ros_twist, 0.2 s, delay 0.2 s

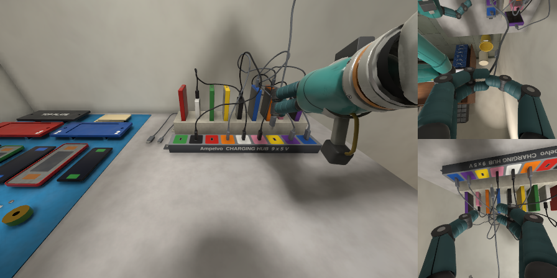R 457 -168 161, 86 -13 -50, 15 99 0, 32, tips 0 -25 145, 12 24 146, -12 24 147. L 511 -187 432, 0 -65 -76, 99 -9 8, 0, tips 0 6 129, 12 -5 130, -12 -4 130. Base. Head 0 33. Camera 197 0 258, 84 0 -54, 0 -100 0

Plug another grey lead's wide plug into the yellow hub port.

right_twist: {linear: {x: 0.098, y: 0.009, z: -0.088}, angular: {x: -0.08, y: 0.00, z: 0.46}}
right_gripper: {position: 0.032}
right_thumb: {thumb_x: 0.000, thumb_y: 0.000, thumb_z: 0.000}
right_index: {index_x: 0.000, index_y: 0.000, index_z: 0.000}
right_middle: {middle_x: 0.000, middle_y: 0.000, middle_z: 0.000}
left_twist: {linear: {x: 0.000, y: 0.000, z: 0.000}, angular: {x: 0.00, y: 0.00, z: 0.00}}
left_gripper: {position: 0.000}
left_thumb: {thumb_x: 0.000, thumb_y: 0.000, thumb_z: 0.000}
left_index: {index_x: 0.000, index_y: 0.000, index_z: 0.000}
left_middle: {middle_x: 0.000, middle_y: 0.000, middle_z: 0.000}
cmd_vel: {linear: {x: 0.000, y: 0.000}, angular: {z: 0.00}}
head: {pan: 0.00, tilt: 0.00}
